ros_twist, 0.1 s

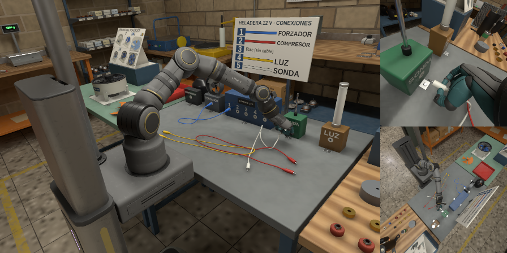R 599 -186 36, 38 18 -91, -2 -98 -20, 3, tips 16 27 91, 16 48 92, 6 38 53. Base. Camera -269 -632 573, 57 68 -46, 74 -67 -9

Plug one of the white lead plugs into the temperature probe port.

twist: {linear: {x: 0.000, y: 0.000, z: 0.000}, angular: {x: 0.00, y: 0.00, z: 0.00}}
gripper: {position: 0.000}
thumb: {thumb_x: 0.000, thumb_y: 0.000, thumb_z: 0.000}
index: {index_x: 0.000, index_y: 0.000, index_z: 0.000}
middle: {middle_x: 0.000, middle_y: 0.000, middle_z: 0.000}
cmd_vel: {linear: {x: 0.000, y: 0.000}, angular: {z: 0.00}}
